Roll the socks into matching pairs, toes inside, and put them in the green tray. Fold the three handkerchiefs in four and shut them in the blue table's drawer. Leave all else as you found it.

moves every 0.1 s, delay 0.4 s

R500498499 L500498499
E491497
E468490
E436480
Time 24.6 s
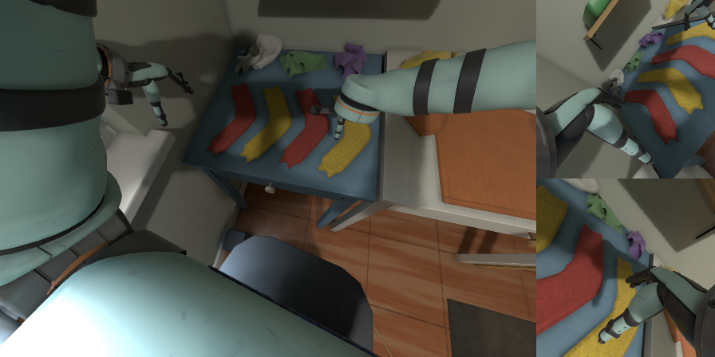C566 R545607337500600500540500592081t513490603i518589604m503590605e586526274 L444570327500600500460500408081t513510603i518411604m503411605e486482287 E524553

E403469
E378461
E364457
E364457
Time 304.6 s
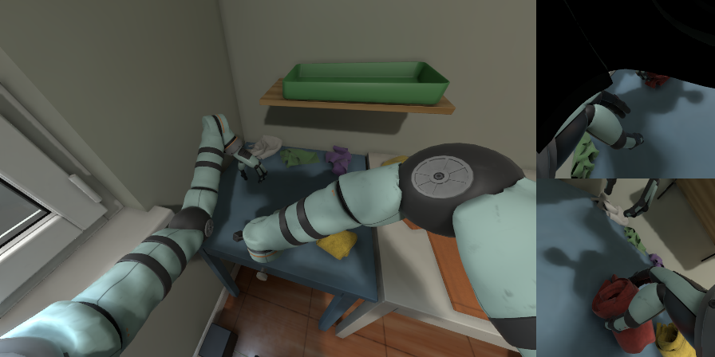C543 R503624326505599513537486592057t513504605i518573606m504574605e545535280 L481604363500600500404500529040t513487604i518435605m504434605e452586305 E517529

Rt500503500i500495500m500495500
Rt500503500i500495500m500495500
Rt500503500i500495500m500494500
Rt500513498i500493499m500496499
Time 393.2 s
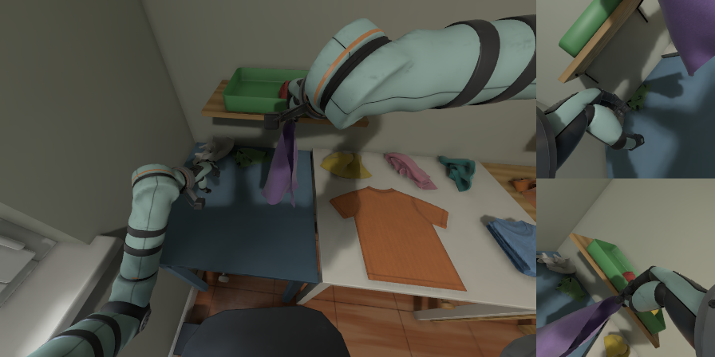C550 R516550334496594534488466593000t511548599i518537603m503544605e595513293 L460607338508597525471526408043t513488604i518433605m504433605e428619255 E497541

hold
hold
hold
hold
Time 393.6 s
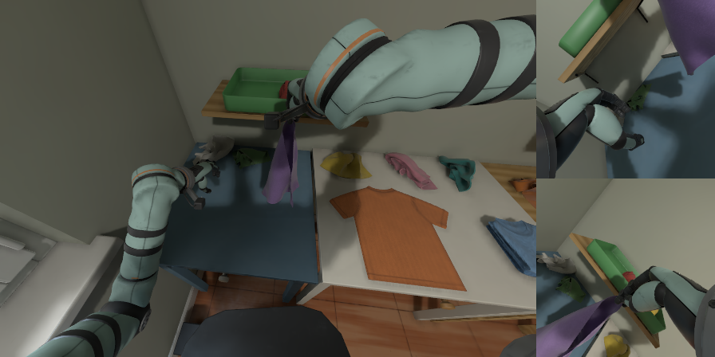C550 R516550334496594534488466593000t511548599i518537603m503544605e595513293 L460607338508597525471526408043t513488604i518433605m504433605e428619255 E497541

hold
hold
hold
hold
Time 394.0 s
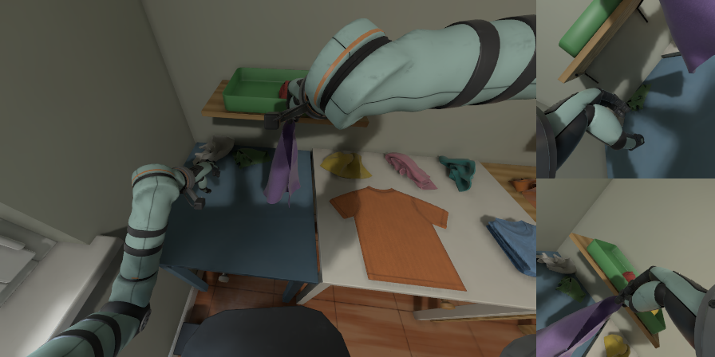C550 R516550334496594534488466593000t511548599i518537603m503544605e595513293 L460607338508597525471526408043t513488604i518433605m504433605e428619255 E497541

hold
hold
hold
hold
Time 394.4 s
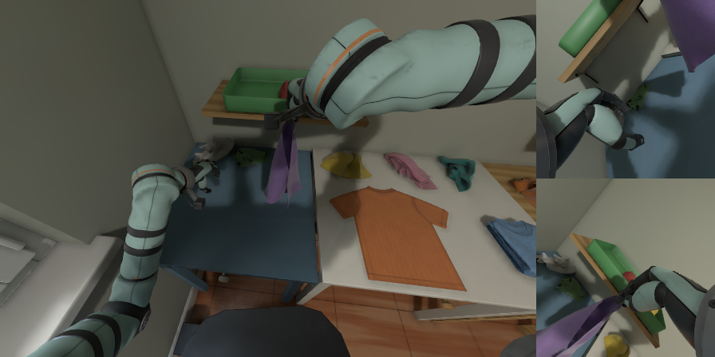C550 R516550334496594534488466593000t511548599i518537603m503544605e595513293 L460607338508597525471526408043t513488604i518433605m504433605e428619255 E497541

hold
hold
hold
hold
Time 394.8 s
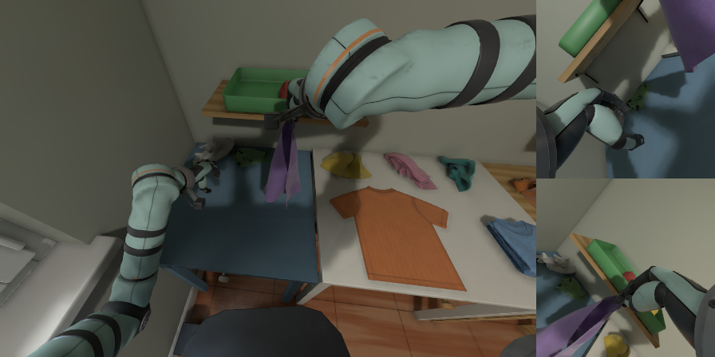C550 R516550334496594534488466593000t511548599i518537603m503544605e595513293 L460607338508597525471526408043t513488604i518433605m504433605e428619255 E497541

R500498499501501500500 L500499499500500499500
R499498500501502500500 L500499498499499497500
R497499501500503500500 L499498497497498495500
R495499502500504500500 L498498497496498494500
R494498504500505500500 L497499497496497492500
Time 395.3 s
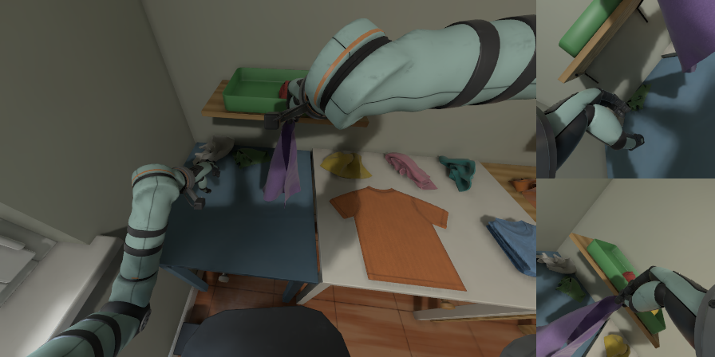C550 R516550334496594534488466593000t511548599i518537603m503544605e595513293 L460607338508597525471526408043t513488604i518433605m504433605e428619255 E497541

R493498504500506500500 L498499496496496490500e496499498
R493498504501507500500 L498498496495496489500e489497498
R492499504501507500500 L497498495495495489500e493498497
R492499505500507500500 L497499495495495488500
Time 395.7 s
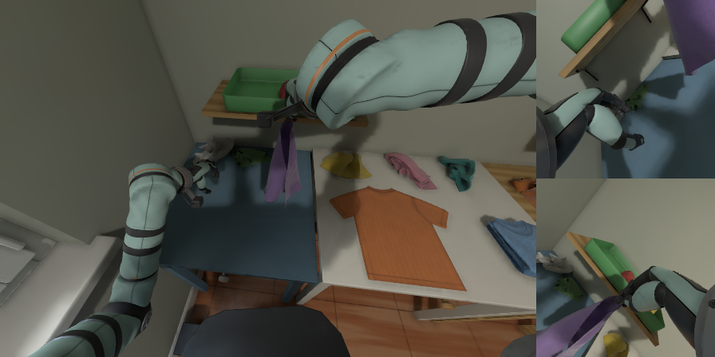C550 R515550335498594534492466594000t511548599i518537603m503544605e592512294 L460608337514597521474524406043t513488604i518433605m504433605e429619255 E497541

R493498505500508500500 L498500495495495487500
R493498505500508500500 L498499496496494487500
R493498505501507500500 L497499496496494488500
R494499505501506500500 L498499496497495489500
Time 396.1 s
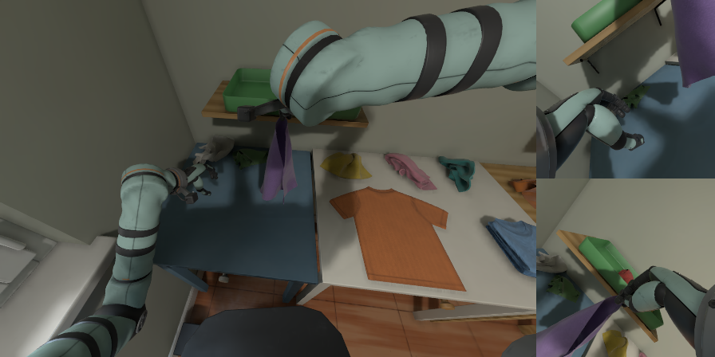C550 R511551338502594535503465594000t511548599i518537603m503544605e584509297 L459608335530594515486520403043t513488604i518433605m504433605e426619253 E497541

R494499504500506500500 L499499497498495489500e498502493
R495498504500506500500 L500499497498494489500e492501492
R495498505500506500500 L500499496498494489500
R495498505501507500500 L501498496498494488500
